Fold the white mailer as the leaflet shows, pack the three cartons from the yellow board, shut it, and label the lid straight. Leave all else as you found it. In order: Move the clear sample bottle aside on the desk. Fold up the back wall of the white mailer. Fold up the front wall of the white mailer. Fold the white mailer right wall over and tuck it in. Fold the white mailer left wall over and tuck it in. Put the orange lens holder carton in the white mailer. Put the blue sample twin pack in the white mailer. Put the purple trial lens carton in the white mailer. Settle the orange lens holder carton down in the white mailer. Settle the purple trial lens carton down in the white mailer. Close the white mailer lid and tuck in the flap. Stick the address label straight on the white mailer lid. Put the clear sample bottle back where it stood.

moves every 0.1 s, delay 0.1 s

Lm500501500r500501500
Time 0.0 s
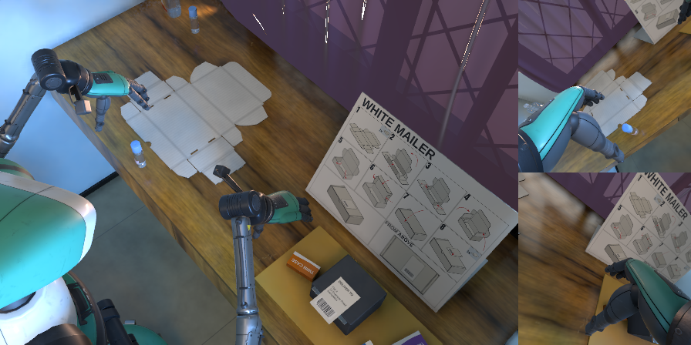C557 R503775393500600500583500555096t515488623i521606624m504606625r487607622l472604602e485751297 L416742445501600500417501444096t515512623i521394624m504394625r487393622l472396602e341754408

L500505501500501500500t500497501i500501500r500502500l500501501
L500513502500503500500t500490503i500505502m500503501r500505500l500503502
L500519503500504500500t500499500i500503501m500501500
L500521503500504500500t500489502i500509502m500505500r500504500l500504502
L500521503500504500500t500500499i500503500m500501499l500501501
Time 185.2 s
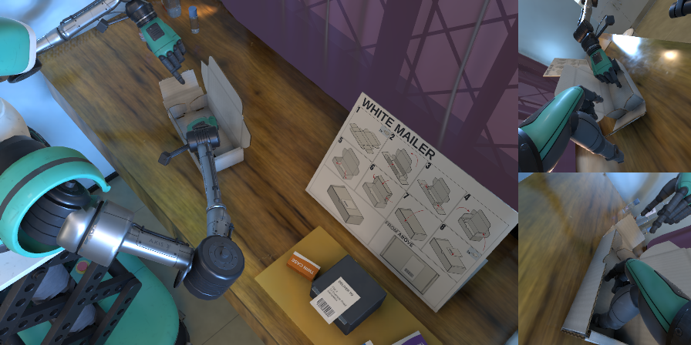C557 R459795458521597512460498592045t509504623i513585625m506544573r490540565l479540558e472737349 L437768505529596500448515584070t515513623i515399625m506456574r490460566l479461560e342750496

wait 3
L500503504499500500500t500497501i499498499
L498503507499500499500t500495502i499500500
L496504509499501499500
L497504509499501499500t500494501i500501500
L497503508498500499500t500494502i500503501
L497503508498500499500t500485503i501514503m500500498r500500498l500500498
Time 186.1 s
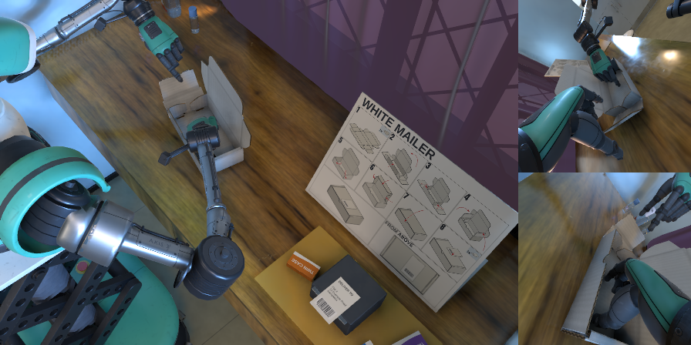C557 R459795458521597512460498592045t509504623i513585625m506544573r490540565l479540558e472737349 L435769508530595499449517584064t515508624i515400625m506456574r490460566l479461560e340750497

L497503508499501499500t500498500i500503500m500500501r500500501l501500500
L497504508499501499500i500499499m500500501r500500501
L497503508499500499500i500495498r500500501l500500501
L496503509498500499500t500501499i500500499
L496503509t500498499i500503499
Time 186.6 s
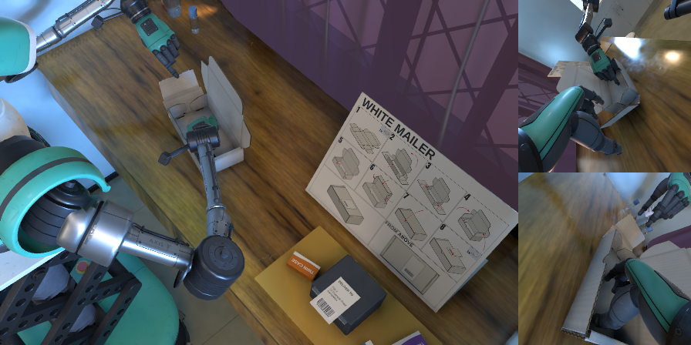C557 R459795458521597512460498592045t509504623i513585625m506544573r490540565l479540558e472737349 L432769511533594496450520584057t515503625i515404626m506456574r490460566l479461560e339751497

L497504508499501499500t500494500i500504500
L497503508499501499500t500496500i500504500
L497503508498501499500t500495500i500506500
L497503508498500499500t500496500
L497503508499500499500t500496500i500505500
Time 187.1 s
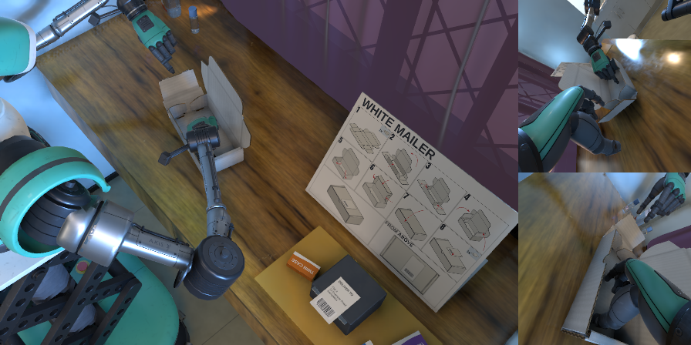C557 R459795458521597512460498592045t509504623i513585625m506544573r490540565l479540558e472737349 L430770515535594494452524584049t515498625i515411625m506456575r490460566l478461560e338750497

L497503508499500499500t500496500i500505500
L497503508499501499500t500496500i500505500
L496503508498501499500t500496500i500505500
L496503509t500494500i500505500
L497505508499500499500t500497500i500504500
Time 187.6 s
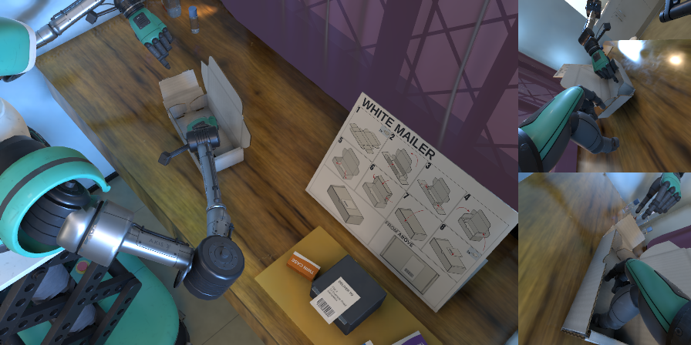C557 R459795458521597512460498592045t509504623i513585625m506544573r490540565l479540558e472737349 L427771518537592491453527584039t515492625i515418625m506456575r490460566l478461560e337750497

L499507506499500499500t500495500i500505500
L500514503499500499500i500504500
L502520501t500494500i500505500
L503525499499501500500t500496500i500504500
L504525496t500496500i500504500
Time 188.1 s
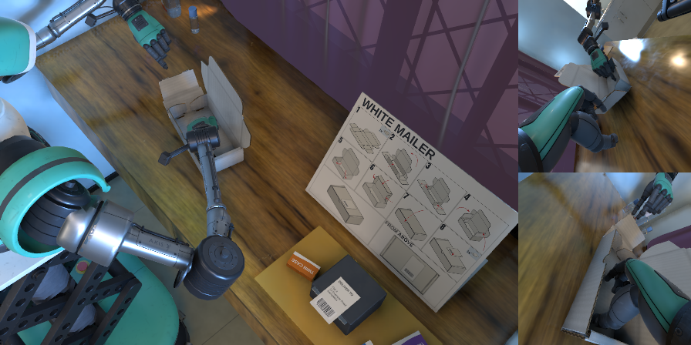C557 R459795458521597512460498592045t509504623i513585625m506544573r490540565l479540558e472737349 L426776520539592490454529584029t515485625i515425625m506456575r490460566l478461560e336751497

L508517489499500500500t500496500i500502500
L512506483t500495500
L515497477t500492499i500508499m500500499r500500499l501500499
L517493473t501487497i502514497m500500497r500500497l501500497
L518491471t499500500i500499500m499500500r500500501l501500500
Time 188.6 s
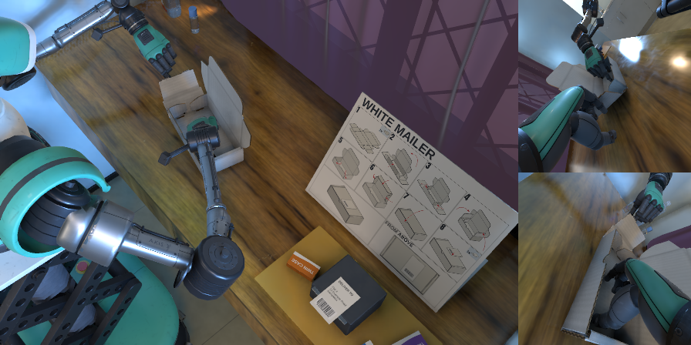C557 R459795458521597512460498592045t509504623i513585625m506544573r490540565l479540558e472737349 L431781512539591489454530584016t515476624i515432625m506456574r490460566l479461559e337755493

L518492471499500499500t499504501i499493501m500500501r500500501l500500501
L518495472496501497500i498488502
L518500472493503495500t500502501i499495501
L517506474494504496500
L515510476497504498500t500499500
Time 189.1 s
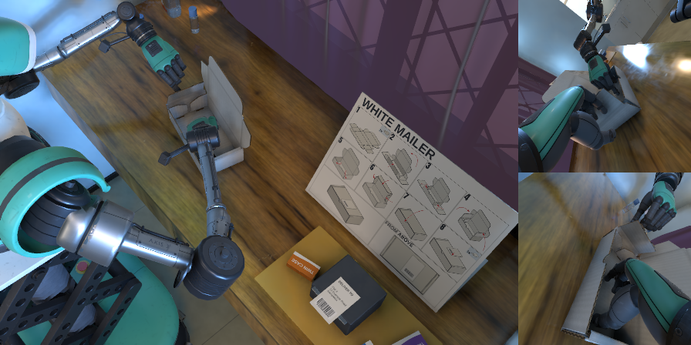C557 R459795458521597512460498592045t509504623i513585625m506544573r490540565l479540558e472737349 L438778498542589484457536583019t515478625i515429625m506456574r490460566l479461560e340758489

L513512480501503502500
L511513484506502505500
L508512490511499507500i500498500
L506510495515496509500t500498500i500501500
L504511499516494510500t501493499i501507499m500500499r500500499l500500499
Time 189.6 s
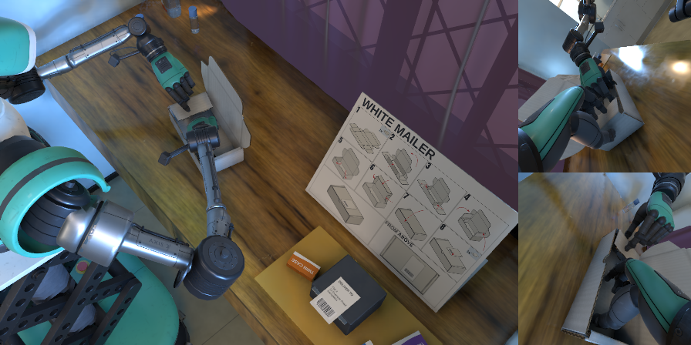C557 R459795458521597512460498592045t509504623i513585625m506544573r490540565l479540558e472737349 L443783488538591487459529586020t515477625i515428626m507456574r490460566l479461560e343760487

L504511500515495509500t501491498i501510498m500500497r500500498l500500498
L503508501510497506500t501491498r500500497
Lt501492498m500500497r500500497l501499498
Lt501492498i500505499m500500497r500500497l501499497
Lt502491498i501506499m500500497r500500497
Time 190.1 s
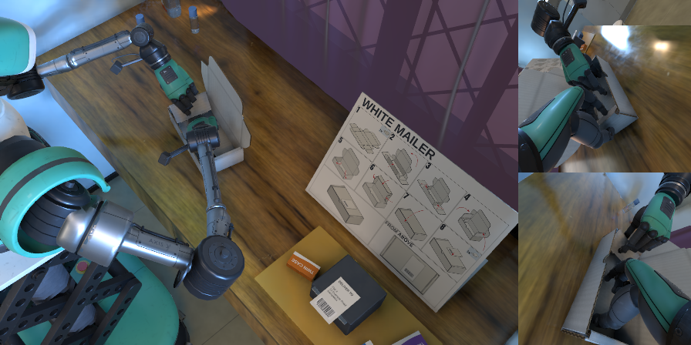C557 R459795458521597512460498592045t509504623i513585625m506544573r490540565l479540558e472737349 L444786488527596509451506587013t515473624i515434625m507456571r490460563l479461558e343758488

Lt502490498i501507499m500500497r500500497l500500498
Lt501491499m500500497r500500497l500500498
Lt501494499i500503499m500500497l500499498
Lt501496499i499500500m500500497r500499498l500499498
L502506500501499501500t501498499i500498500m500499499
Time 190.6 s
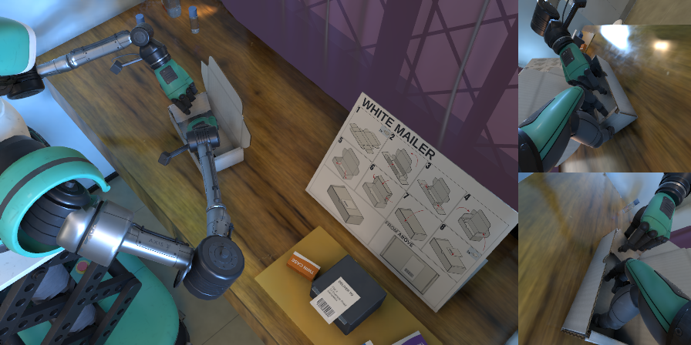C557 R459795458521597512460498592045t509504623i513585625m506544573r490540565l479540558e472737349 L444786488527596509450505587010t515472624i516436625m507456566r490460559l479460554e343758488

L502511500503499502500t501499500m500500501r500498500l500500501
L502516500503499503500t501499500i500498500m500500503r500499502
L502517500t501499500m500501503r500500503l501501503
L502513501t501497499m500500503
Lt501495499i500503500m500500501l500500501
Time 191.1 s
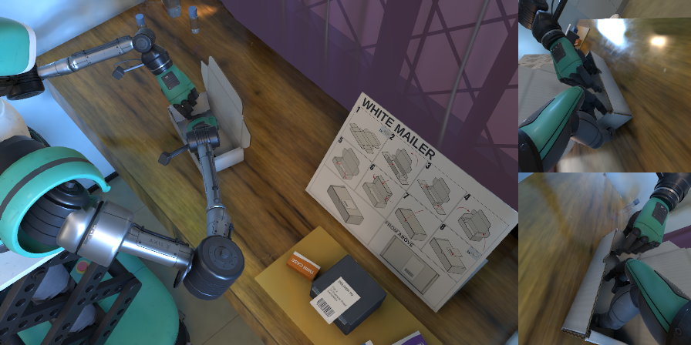C557 R459795458521597512460498592045t509504623i513585625m506544573r490540565l479540558e472737349 L444791488524596513449501586014t515474624i515432625m507456567r490459560l478460554e343759488

Lt501491498i500506499m500500499r499499499l500499499
Lt501488498i501509499m500500497r500500497l500500498
L501503502t503476493i503519494m500500498r500499498l500500498
L501502503t503474491i503520493
L500501503t503471490i503519493
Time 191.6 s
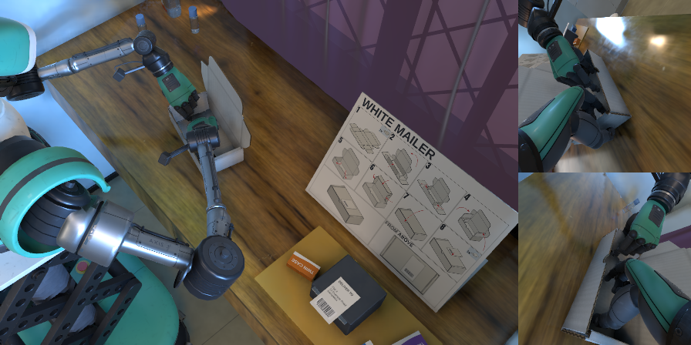C557 R459795458521597512460498592045t509504623i513585625m506544573r490540565l479540558e472737349 L444792488524596514449500586011t515473624i516437624m507455567r490459559l478460554e343759487

L500501504t504471489i503518493
L500501504t504470489i503519493
L500500504t505470488i504520492m500502499
L499500505499501500500t505469487i504521491m500502499
L499500505t505468487i504522491
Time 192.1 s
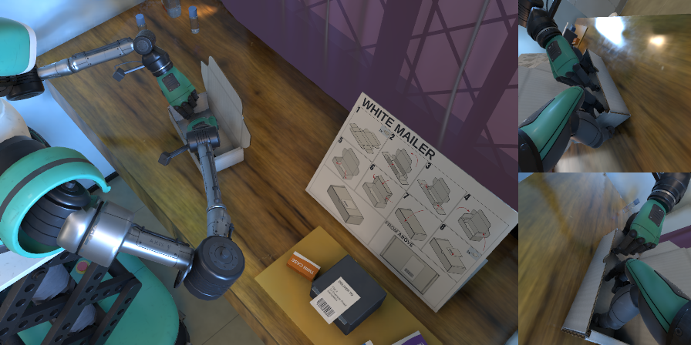C557 R459795458521597511460498592045t509505623i513585625m506544573r490540565l479540558e472737349 L443792488524596515449500586009t515471624i516440624m507453568r490458559l478460553e343759488

L499500505t505468486i503523489m500502499r500500499
L498499506t505467486i503524489m500501499
R501516498 L498499506t505467485i503525488l500499499
L498498506t505466484i505526487
L499498506t505466484i505527487
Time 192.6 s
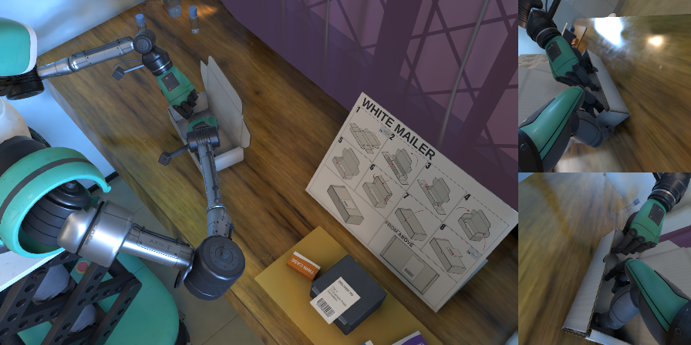C557 R459795458521597511460498592044t509506623i514586625m506544573r490540565l479540558e472737349 L443792489524596515450499587008t515469624i516439624m506452568r490458558l478459553e343759488

Lt505465483i504528485m500502499
Li505529485r499499499
Lt506464482i506530485m500502499l501500499
Lt506463481i505531483
hold
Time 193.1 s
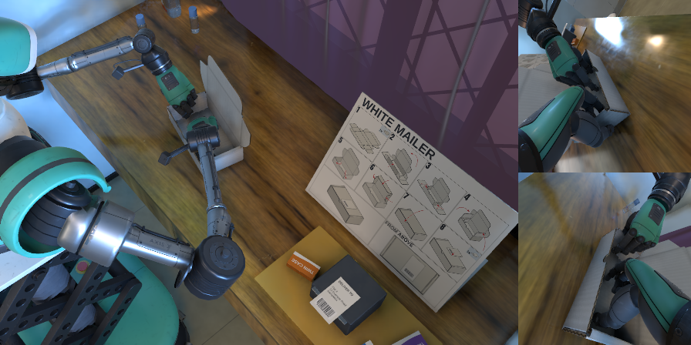C557 R459795458521597511460498592044t509506623i514586625m506544573r490540565l479540558e472737349 L443792489524596515450499587007t515468623i516439624m506451568r490457557l478459552e343759488

L499497505t506462479i506532482m500501499r500500499
L499496505t506461479i506533481
L499495505
L500494504
hold
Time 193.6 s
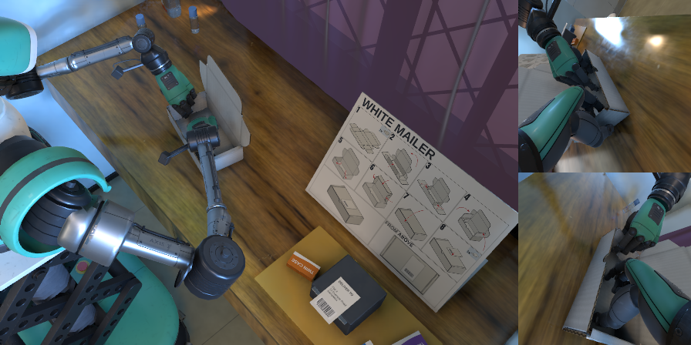C557 R459795458521597512460498592044t509506623i514587625m506544573r490540565l479540558e472737349 L442792489523596515450499587007t515467623i516439624m506450568r490457557l479459551e343759488

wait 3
L500494503
L500493503
L501493503
L501493503t507461479l500499499
hold
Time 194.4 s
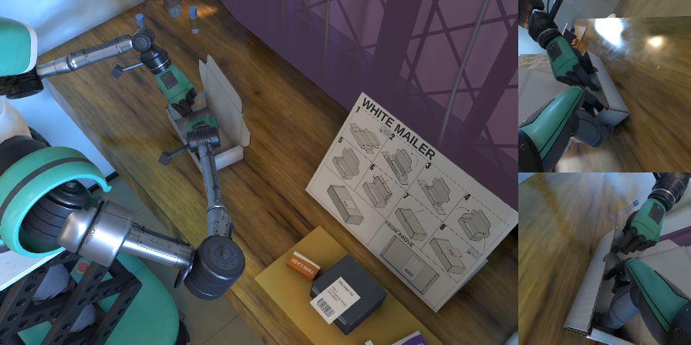C557 R458795459521597512460497591043t509507623i514587625m506544573r490540565l479540558e472737349 L442791490523596515450499587007t515467623i516440624m506450568r490457556l479459551e343758488

hold
hold
L504496498499499499500t503478492i503518493m500501500
L507498494t499500500i500501500m500500501
L506500494499499500500t500501500i500499500m500499500
L505502496500499500500t499499499i499497500m500499500
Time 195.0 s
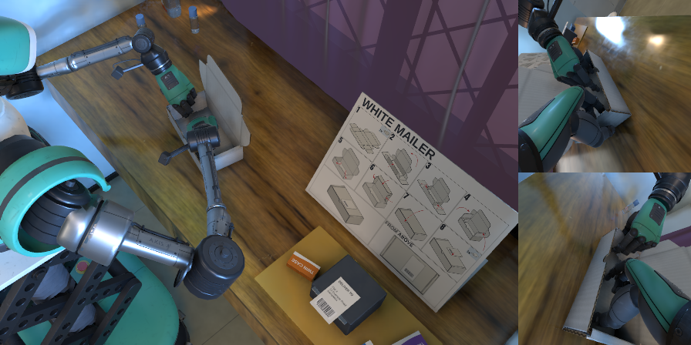C557 R458795459521597512460498592044t508506623i514587625m506544573r490540565l479540558e472737349 L443791489523596515449499586012t516473625i516440624m506451569r490457556l478458551e343759488

L503503499500499500500t500497498i500496500
L502504500500499500500t500497498i500496500
L502505501500499501500i500496500
L502506501501499501500t500496499i500497500
L502505501t500497500i499500500m500507506r500503510l501503509
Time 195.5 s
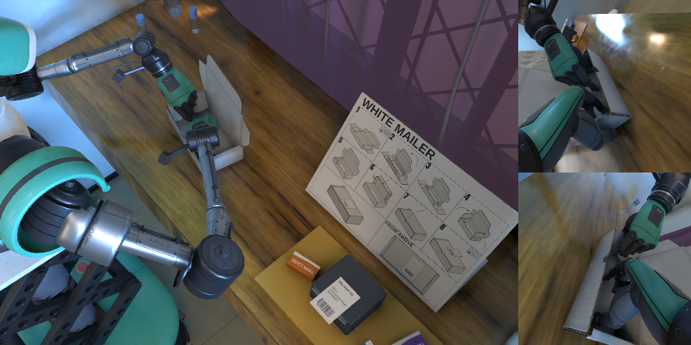C557 R458795459521597512460498592044t508507623i514587625m506544573r490540565l479540558e472737349 L443793489522596517447497585019t515476623i516433624m506450568r490457556l478458551e343759488

Lt501488498i501510498m500507504r500502508l501503507
L501501501t502473492i503523492m500505502r500501504l501501504
L500501503t505458482i506534483m500500498r500499497l500499498
L500500504t505455479i506533482m500500497r500500497
L499498504m500500497r500500497l500500498
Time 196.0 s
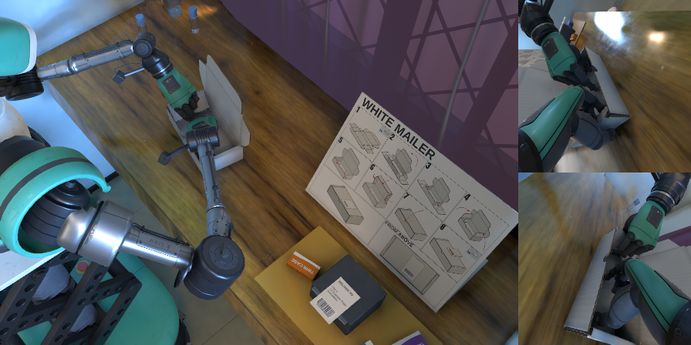C557 R458795458521597512460498592043t508507623i514588625m506544573r490540565l479540558e472738349 L443793488522596518447496585012t515474624i517441622m506454570r490459561l479460556e343759488

L499497504i506531484m500500497r500499497l500499498
L499496504498501499500t506458480
L499494504i506532483r500499497l500499498
L499493505
L499493505m500501499r500499498l500499498
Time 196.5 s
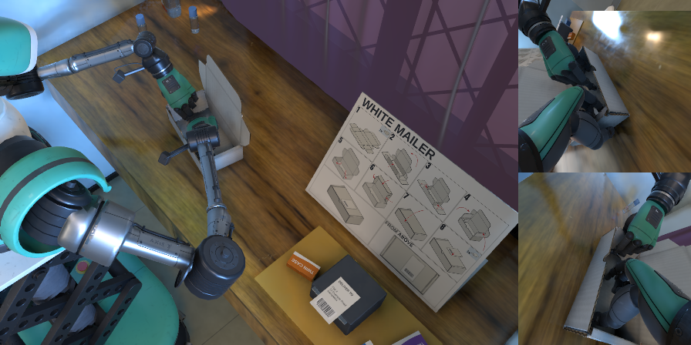C557 R458795458521597512460498592043t508508623i514588625m506544573r490540565l479540558e472738349 L443793489520596519447494585011t515472623i516439623m506451568r490458558l478459553e343759488

L499492505497501498500
L499492505
L499492505
L499492505498501498500
hold
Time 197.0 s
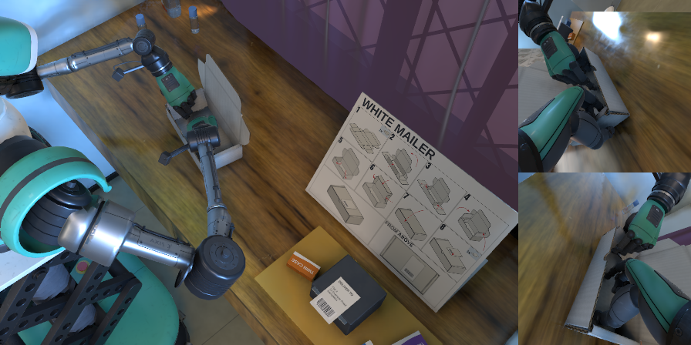C557 R458795459521597512460497591042t508510623i514590625m506544573r490540565l479540558e472737349 L442792490520596519448494585011t515471623i516439623m506451567r490457556l478458551e343758488

hold
hold
L501497502497500498500t502478493i503519493m500501500
L501500501496499497500t499500500i500501500m500500501
L502501500496499497500t500501500i500499500m500500501
L502501500i500501500
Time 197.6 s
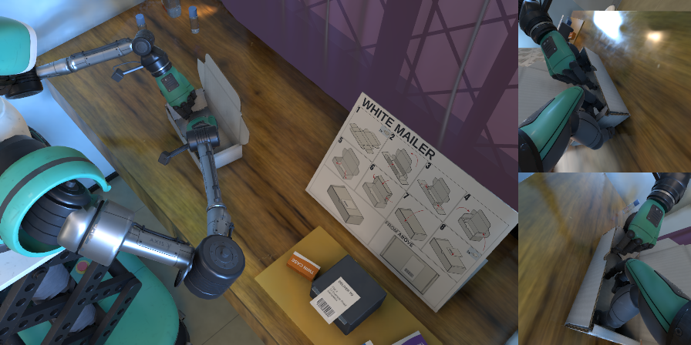C557 R458795459521597512460498591041t508510623i514589625m506544573r490540565l479540558e472737350 L442793490521596518446495584015t515473624i516435624m506451568r490457556l478458551e342759488

L503501499t500499499i500502499
L503501498498500499500t500500499i500501499m500500499
L504501498498500499500t500507500i500493500m500501501r500501502l500501502
L504501498498501499500t500505500i499491501l501502503
L503501498498501499500t500507500i499486501m500503503r500502506l501502506
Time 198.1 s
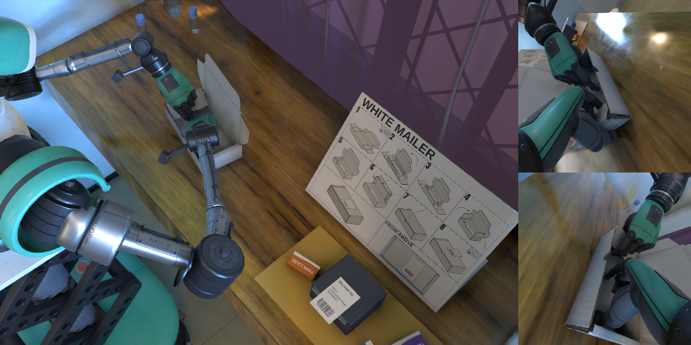C557 R458795459521597512460498592041t508510623i514589625m506544573r490540565l479540558e472738350 L443793489523596516446499584024t516481624i516432624m506451568r490458557l478458552e342759488

L503500498498501499500t499504501i499493501m500503503r500501504l500501503
L503498498496501498500t499506501i500494501m500505506l500500503
L502496499494502497500t499505501m500503506r500500502l500500502
L501494500491503495500t499504500i500497500m500503505r500500502
L500491500489504493500m500501503r500500502
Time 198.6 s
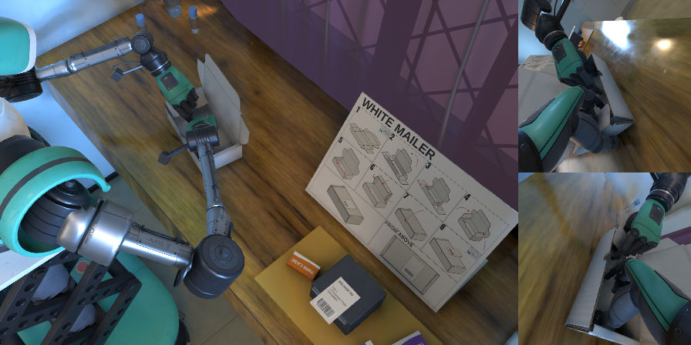C557 R458795459521597512460498592041t508510623i514589625m506544573r490540565l479540558e472738350 L443791487528596508449508586036t515490625i515421626m506457575r490459563l478460557e342760487

L500489502486504492500r500500502l501500501
L499487503486505492500t501500500i500501500m500499499r500500503l501501502
L499488504488504493500t501489499i501510499m500499497r500500501l501501501
L499491504492503495500t502476498i502521497m500500496r500500498l500500498
L500494503494502497500t502462493i503532491l500500497
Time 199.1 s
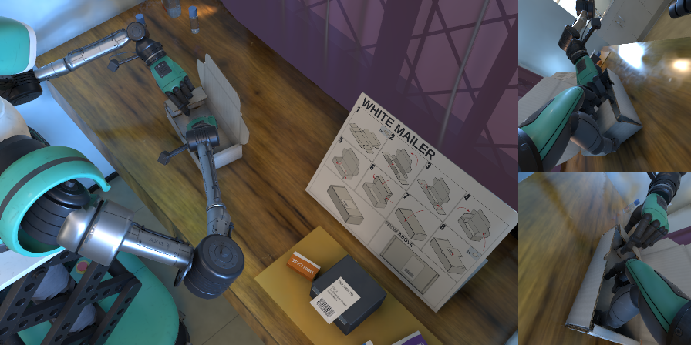C557 R458795459521597512460498592041t508510623i514589625m506544573r490540565l479540558e472738350 L442785488540590485458533585035t515491624i516425625m506457575r490459565l479461559e341761486

L501495502496501498500t504452486i505538485m500500497r500500497l501500497
L501494501497501498500t503451485i504531488m500500497r500500497l501499498
L501494500t504446481m500500497l501499498
L501494500t503450484i503520492m500500497r500500497l500500498
L502495500501501500500t502454486i501518493m500500497l500500498
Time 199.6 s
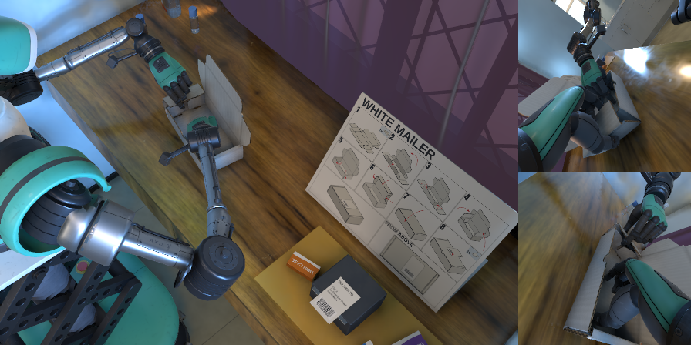C557 R458795459520597513459496591043t508507623i514586625m506544573r490540565l479540558e472737349 L442784489542588480460538583024t517488625i519440621m506457570r490459561l479460555e341761486

L502496499503500502500t501458488i501516495m500500497r500499497l500500498
L503498498506498504500t501465491i502511497m500500497l500499498
L504500497510497506500t500470493i500509498m500500497r500499498l500499498
L505502497514496508500t501471494r499499498
L505504498516495509500t502467492i501515496m500499498l500499499e500492508
